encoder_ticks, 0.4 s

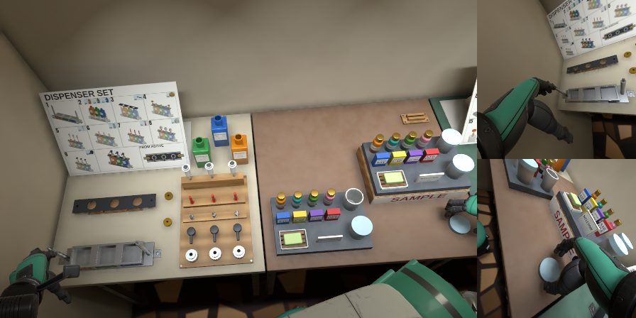R joints 100 142 -113 91 126 -59 -83, 95 -632 35, -1 0 -100, 97 26 0, 67, tips 15 6 124, 24 88 125, 7 89 125, -10 41 66, -22 39 59. L joints 76 76 -58 106 71 -70 29, 533 357 240, 1 0 -100, -100 0 -1, 96, tips 15 12 123, 21 -106 124, 4 -106 125, -13 -107 122, -28 -104 102. Torso joints 270. Base. Camera 133 65 1056, 44 -24 -87, -55 -83 -6
3181,3668,759,3084,3477,1380,1107,67,15,6,124,24,88,125,7,89,125,-10,41,66,-22,39,59,2910,2913,1389,3252,2858,1246,2382,96,15,12,123,21,-106,124,4,-106,125,-13,-107,122,-28,-104,102,270,0,0,2048

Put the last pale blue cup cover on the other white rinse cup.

3187,3664,739,3076,3482,1391,1092,66,14,6,124,24,88,125,7,88,125,-10,41,66,-22,40,59,2911,2913,1390,3253,2859,1245,2382,96,15,12,123,21,-106,124,4,-106,125,-13,-107,122,-28,-104,102,270,0,0,2048
